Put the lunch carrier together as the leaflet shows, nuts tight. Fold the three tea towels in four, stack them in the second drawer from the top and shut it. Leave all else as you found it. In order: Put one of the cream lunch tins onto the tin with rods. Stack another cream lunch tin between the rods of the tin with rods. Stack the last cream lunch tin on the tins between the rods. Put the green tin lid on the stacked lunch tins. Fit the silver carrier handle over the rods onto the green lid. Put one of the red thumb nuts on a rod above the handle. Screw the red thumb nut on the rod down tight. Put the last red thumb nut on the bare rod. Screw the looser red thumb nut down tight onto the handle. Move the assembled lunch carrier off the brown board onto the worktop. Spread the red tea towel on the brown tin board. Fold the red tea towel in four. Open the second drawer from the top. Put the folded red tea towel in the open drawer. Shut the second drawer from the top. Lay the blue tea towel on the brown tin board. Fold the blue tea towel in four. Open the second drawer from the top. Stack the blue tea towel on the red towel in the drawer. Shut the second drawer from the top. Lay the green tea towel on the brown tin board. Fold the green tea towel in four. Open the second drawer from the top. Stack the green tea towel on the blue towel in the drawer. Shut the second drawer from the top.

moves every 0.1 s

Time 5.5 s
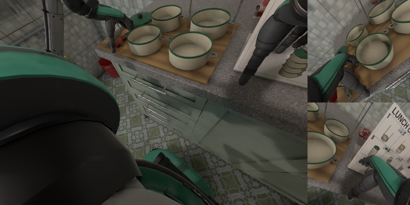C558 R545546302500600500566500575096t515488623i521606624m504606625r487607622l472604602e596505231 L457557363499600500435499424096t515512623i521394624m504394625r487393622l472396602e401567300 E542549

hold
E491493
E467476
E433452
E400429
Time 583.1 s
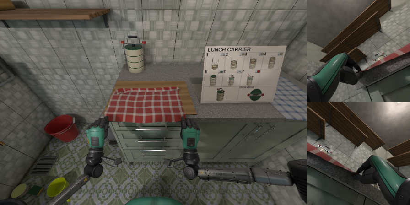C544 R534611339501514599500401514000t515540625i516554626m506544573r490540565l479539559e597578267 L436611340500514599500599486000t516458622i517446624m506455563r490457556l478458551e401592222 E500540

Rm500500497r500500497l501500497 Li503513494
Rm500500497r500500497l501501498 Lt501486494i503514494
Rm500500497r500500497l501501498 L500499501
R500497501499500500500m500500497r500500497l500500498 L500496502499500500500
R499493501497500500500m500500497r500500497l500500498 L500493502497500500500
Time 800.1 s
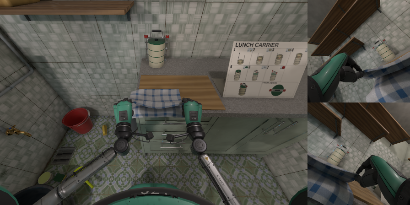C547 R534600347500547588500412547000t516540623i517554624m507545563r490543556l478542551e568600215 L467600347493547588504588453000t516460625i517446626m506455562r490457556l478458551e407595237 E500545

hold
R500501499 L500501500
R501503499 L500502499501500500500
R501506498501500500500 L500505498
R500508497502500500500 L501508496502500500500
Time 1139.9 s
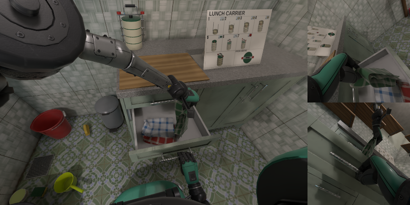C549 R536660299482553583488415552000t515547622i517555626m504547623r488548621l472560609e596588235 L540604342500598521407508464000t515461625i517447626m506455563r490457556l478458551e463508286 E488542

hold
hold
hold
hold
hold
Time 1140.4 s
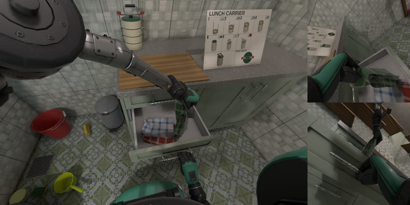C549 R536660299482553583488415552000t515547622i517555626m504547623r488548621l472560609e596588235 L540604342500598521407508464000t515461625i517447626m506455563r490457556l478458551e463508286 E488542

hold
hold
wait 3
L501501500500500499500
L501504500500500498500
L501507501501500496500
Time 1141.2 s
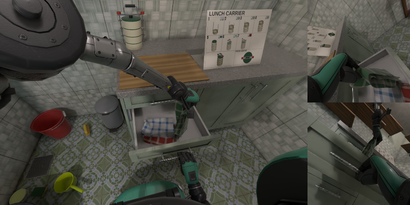C549 R536660299482553583488415552000t515547622i517555626m504547623r488548621l472560609e596588235 L540605342502598521407509464000t515461625i517447626m506455563r490457556l478458551e463509286 E488542

L502510502501500494500
L504514503501500493500
L503516504501500492500
L500516503501500492500e485524508
L496515502501500493500
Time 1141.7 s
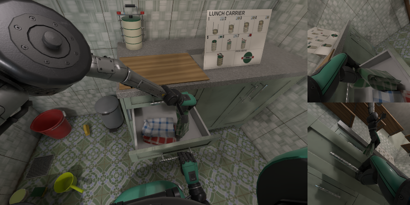C549 R536660299482553583488415552000t515547622i517555626m504547623r488548621l472560609e596588235 L542613344514596523409522464000t515461625i517447626m506455563r490457556l478458551e459518289 E488542

L491514500501500495500
L488512498
L487511497500500498500e483513504
L486511497e480513503
L486511497500500499500e480513502
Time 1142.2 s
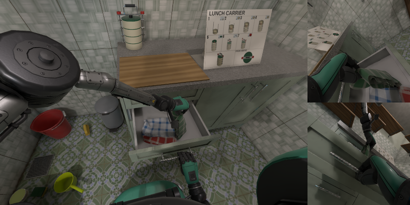C549 R536660299482553583488415552000t515547622i517555626m504547623r488548621l472560609e596588235 L536619344519595523411527464000t515461625i517447626m506455563r490457556l478458551e450526292 E488542

L486510498500500499500
L486510498500500498500
L485509498
L485509497500500498500e478515499
L485508497e477517498
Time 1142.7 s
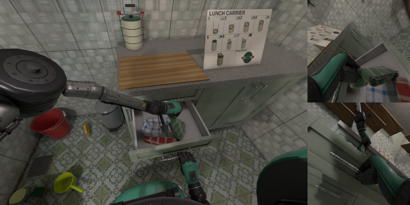C549 R536660299482553583488415552000t515547622i517555626m504547623r488548621l472560609e596588235 L528625343521595524411529464000t515461625i517447626m506455563r490457556l478458551e439534292 E488542

L484508497500500499500
L484507498501500498500
L484508498
L484508498500499499500
L484508497500499499500
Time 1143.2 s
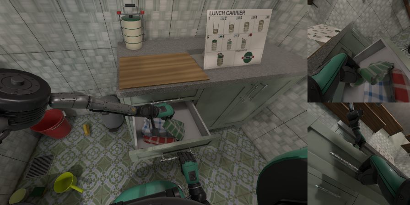C549 R536660299482553583488415552000t515547622i517555626m504547623r488548621l472560609e596588235 L519630342523594525412531463000t515461625i517447626m506455563r490457556l478458551e428541290 E488542

L485508497500500498500
L486507498
L488506499500500499500
L492503499
L495502499
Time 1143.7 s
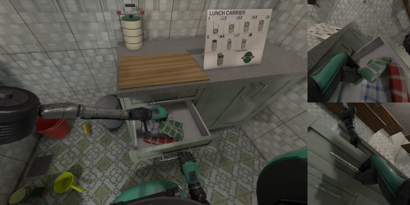C549 R536660299482553583488415552000t515547622i517555626m504547623r488548621l472560609e596588235 L512634341525594524413533463000t515461625i517447626m506455563r490457556l478458551e420548286 E488542

hold
hold
hold
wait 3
L498500499
L497501499500499500500
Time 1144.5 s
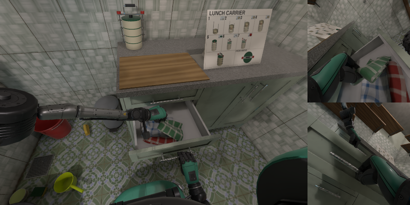C549 R536660299482553583488415552000t515547622i517555626m504547623r488548621l472560609e596588235 L511635341525594524413532463000t515461625i517447626m506455563r490457556l478458551e420549286 E488542

L495503500500498499500
L493504500
L489505499500498500500
L488506500500497500500
L488506500500497499500
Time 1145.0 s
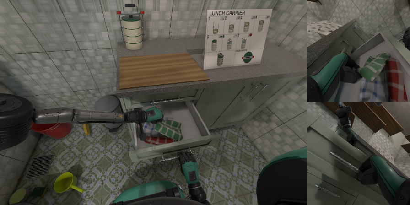C549 R536660299482553583488415552000t515547622i517555626m504547623r488548621l472560609e596588235 L506637341524594525415533459000t515461625i517447626m506455563r490457556l478458551e417551284 E488542

L488507499500497499500
L487507499500497499500
L488507500500497499500
L488507500500497499500
L488507500500497499500
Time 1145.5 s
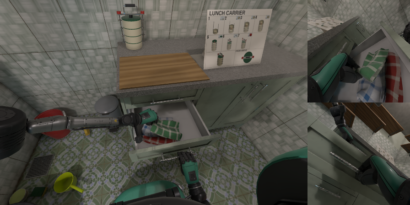C549 R536660299482553583488415552000t515547622i517555626m504547623r488548621l472560609e596588235 L499642341525593526418534454000t515461625i517447626m506455563r490457556l478458551e412556280 E488542

L488508500500497499500
L489509500500497499500
L490509500499497499500
L490510499499497498500
L490510500500497498500
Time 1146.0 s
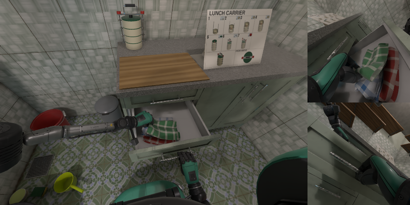C549 R536660299482553583488415552000t515547622i517555626m504547623r488548621l472560609e596588234 L493647340525593527422536449000t515461625i517447626m506455563r490457556l478458551e408563274 E488542

L491510500500497498500
L493508500500498498500
L494507500500498498500
L495505499
L496503500
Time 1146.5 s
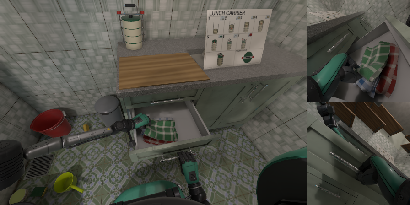C549 R536660299482553583488415552000t515547622i517555626m504547623r488548621l472560609e596588235 L490652340527592527424538447000t515461625i517447626m506455563r490457556l478458551e406572267 E488542

L499501500500499500500
hold
hold
hold
hold
L500500500500501498500
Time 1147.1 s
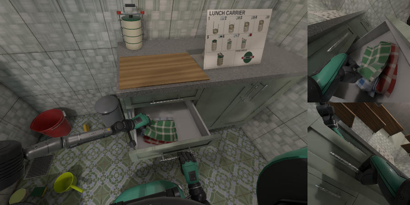C549 R536660299482553583488415552000t515547622i517555626m504547623r488548621l472560609e596588235 L490652340527592527425538446000t515461625i517447626m506455563r490457556l478458551e407572267 E488542

L500500500500501497500
L499501499501501495500e506527475
L497502501501500494500
L494504499501500495500e510525475
L496502500501500496500e508517484
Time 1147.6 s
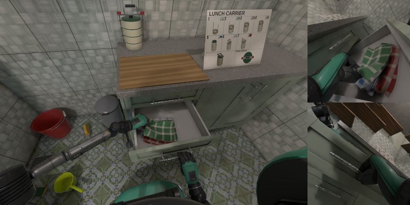C549 R536660299482553583488415552000t515547622i517555626m504547623r488548621l472560609e596588235 L489654340534590527427544447000t515461625i517447626m506455563r490457556l478458551e410584256 E488542

hold
L500500500500500499500
hold
hold
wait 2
L501499500i503522491
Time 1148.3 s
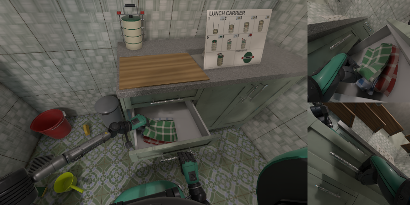C549 R536660299482553583488415552000t515547622i517555626m504547623r488548621l472560609e596588235 L488654340536589527428545447000t515461625i517447626m506455563r490457556l478458551e411586253 E488542

L502498501t501483494i502517494m500501502r500501502l500501501
L502497501t501496498i500503498m500500506r500501503l501501503
L500495500t500497499i500499500m500501510r500502508l501502507
L498492499t500504499i499492500m500501509r500501505l501501505
L496491498t500511499i498487498m500500505
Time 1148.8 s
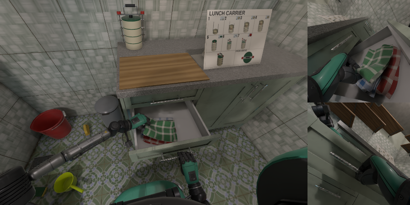C549 R536660299482553583488415552000t515547622i517555626m504547623r488548621l472560609e596588235 L489651340536589527428545448000t515463625i516443626m506457573r490459563l479460557e410585254 E488542

L496493497t500515499i498483497m500500502r500500502l500500502
L496496498t500501500i500499500
L496495497t500501500i500500501r500500502
L494493496t500501500i500500501r500500502l500500501
L492490495
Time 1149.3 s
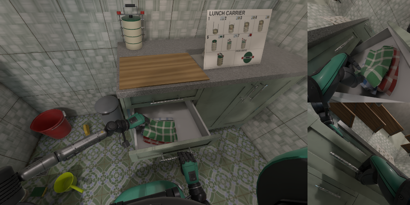C549 R536660299482553583488415552000t515547622i517555626m504547623r488548621l472560609e596588235 L486648339536589527428545448012t515472624i515434625m507456574r490459565l478460559e405582254 E488542

L491489495t500502500i500498500r500501501
L491489495t500502500i500498500
L491488494l501501501
L491485493501499499500
L491482491503497498500
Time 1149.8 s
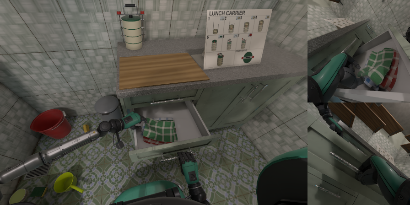C549 R536660299482553583488415552000t515547622i517555626m504547623r488548621l472560609e596588235 L481641336537588529429547447016t514475624i515432625m507456574r490460566l479461560e398577252 E488542

L490481490503496497500
L490480489503496497500
L490480490503497497500
L491480490503497497500
L491480490503497497500
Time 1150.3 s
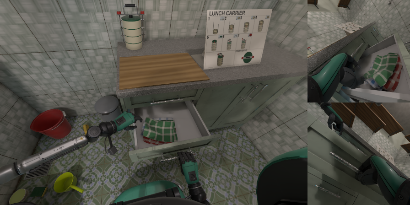C549 R536660299482553583488415552000t515547622i517555626m504547623r488548621l472560609e596588235 L476631331539584537435554446016t514475624i515432625m507456574r490460566l479461560e389573244 E488542

L491481490503497497500t501501500i500499500
L491483491503497498500
L493486492502497498500
L495489495
L497493497501499499500
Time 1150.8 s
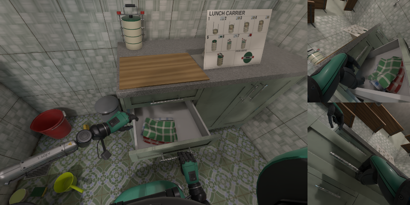C549 R536660299482553583488415552000t515547622i517555626m504547623r488548621l472560609e596588235 L472623327540582542440558445017t515476624i515431625m507456574r490460566l479461560e384569238 E488542

hold
hold
hold
L502501500500501501500
L504503501499501502500t500502500i500499500
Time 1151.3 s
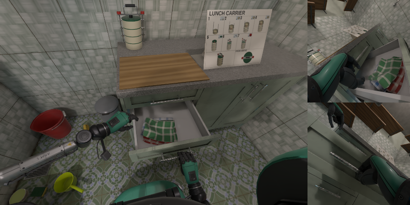C549 R536660299482553583488415552000t515547622i517555626m504547623r488548621l472560609e596588235 L473623327539582542439558445017t515476624i515431625m507456574r490460566l479461560e384569237 E488542

L507506503498502504500
L509510505497504506500t500503500i500497500
L511513507495505508500
L512514507495505510500t500503500i500497500
L511514508495505511500
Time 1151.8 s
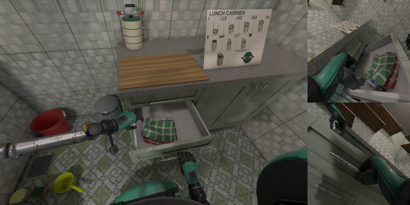C549 R536660299482553583488415552000t515547622i517555626m504547623r488548621l472560609e596588235 L478629331531589534429545447022t515479624i515427625m507456574r490460566l479461560e386557256 E488542

L511515508495505510500t500503500i500497500
L512515508495505510500
L512514507495505510500t500503500i500497500
L511512507495505510500
L509512506495504510500
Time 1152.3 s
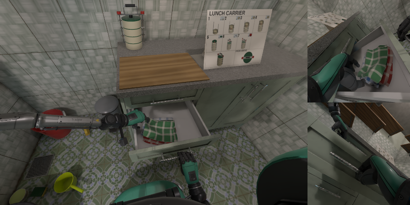C549 R536660299482553583488415552000t515547622i517555626m504547623r488548621l472560609e596588235 L484637335517596523418527450028t515483624i515424625m507456574r490460566l479461560e400544276 E488542

L507511505497503508500
L506511504498501505500
L505512502499500503500
L504512501499500502500
L503513501500500503500
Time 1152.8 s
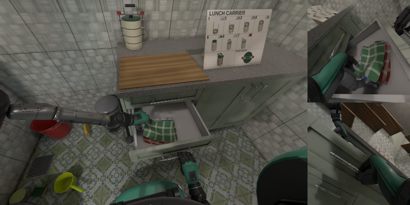C549 R536660299482553583488415552000t515547622i517555626m504547623r488548621l472560609e596588235 L486643337510598519415518451028t515483624i515424625m507456574r490460566l479461560e410542283 E488542

L502513501500500503500
L502513501499500503500
L502513501499500503500
L502511501499500503500
L501510500
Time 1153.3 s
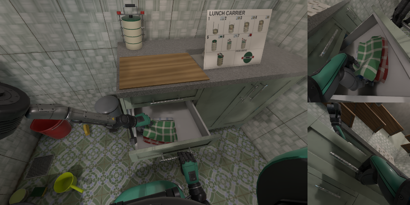C549 R536660299482553583488415552000t515547622i517555626m504547623r488548621l472560609e596588235 L487650338505598518414513451028t515483624i515424625m507456574r490460566l479461560e417544286 E488542

L501507500500500501500
L501504500500500501500
hold
hold
hold
L500500500
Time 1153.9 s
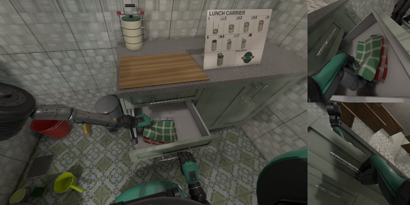C549 R536660299482553583488415552000t515547622i517555626m504547623r488548621l472560609e596588235 L487652338504598517414512451028t515483624i515424625m507456574r490460566l479461560e418545286 E488542

L500501501
L501501503501500499500
L502502505501500498500
L503502506501500497500
L505502505501501496500
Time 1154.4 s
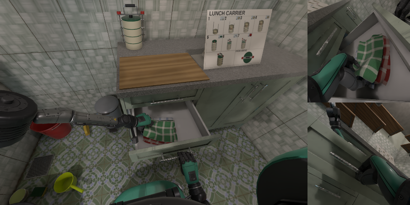C549 R536660299482553583488415552000t515547622i517555626m504547623r488548621l472560609e596588235 L489653340507598519414515451028t515483624i515424625m507456574r490460566l479461560e418550285 E488542

L506500504501501494500
L508498502501500491500
L509497502501500490500
L507498502502500491500
L507497500502501491500
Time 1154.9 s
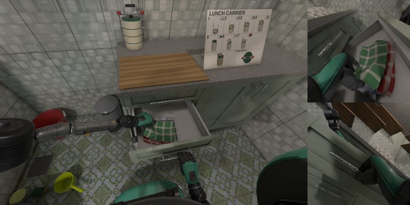C549 R536660299482553583488415552000t515547622i517555626m504547623r488548621l472560609e596588235 L493653341520596520417527452028t515483624i515424625m507456574r490460566l479461560e413563277 E488542

L506497497501501492500
L503498494500501494500
L501498491499502497500
L501499490498502498500e495505493
L501498490498502498500
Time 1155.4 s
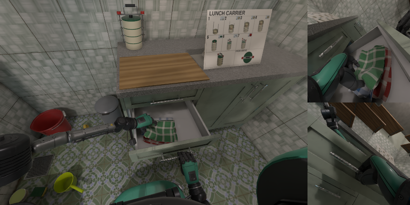C549 R536660299482553583488415552000t515547622i517555626m504547623r488548621l472560609e596588235 L494653337529594518418534454028t515483624i515424625m507456574r490460566l479461560e410570271 E488542

L501499489499502498500
L501498490499502499500
L500499490499502499500
L500499490499502499500
L500500489
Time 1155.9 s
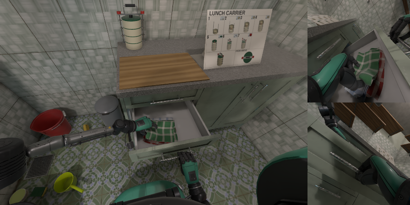C549 R536660299482553583488415552000t515547622i517555626m504547623r488548621l472560609e596588235 L495652332532594515417535456028t515483624i515424625m507456574r490460566l479461560e408571268 E488542

L501500489499501500500
L500500489499501499500
L500499490499501499500
L500500489499502500500
L500499490499502500500
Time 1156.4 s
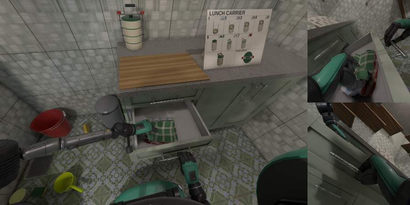C549 R536660299482553583488415552000t515547622i517555626m504547623r488548621l472560609e596588235 L495652327533594513417535457028t515483624i515424625m507456574r490460566l479461560e405571267 E488542

L499498489
L497496489499501500500
L495494490499501501500
L494493492499500502500
L493492493500500502500
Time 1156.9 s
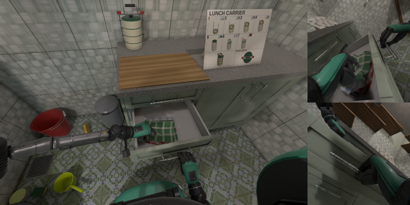C549 R536660299482553583488415552000t515547622i517555626m504547623r488548621l472560609e596588235 L493650322532594511416533458028t515483624i515424625m507456574r490460566l479461560e401567267 E488542

L493491494
L493488496501498500500
L492485499502496498500
L492481500503496497500
L490479500504495496500
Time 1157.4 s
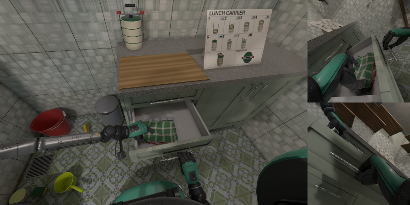C549 R536660299482553583488415552000t515547622i517555626m504547623r488548621l472560609e596588235 L489642320533593516419537455028t515483624i515423625m507456574r490460566l479461560e395561265 E488542

L490477502504494496500
L490478501504495496500
L490477502504495496500
L489478501504495496500
L489477501504494496500
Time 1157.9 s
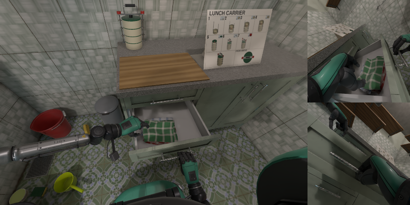C549 R536660299482553583488415552000t515547622i517555626m504547623r488548621l472560609e596588235 L483630322537589527426546450028t515483624i515423625m507456574r490460566l479461560e387559256 E488542

L490478501504495496500
L491480501504495496500
L492483500503496497500
L495487500502497498500
L497492500502498499500
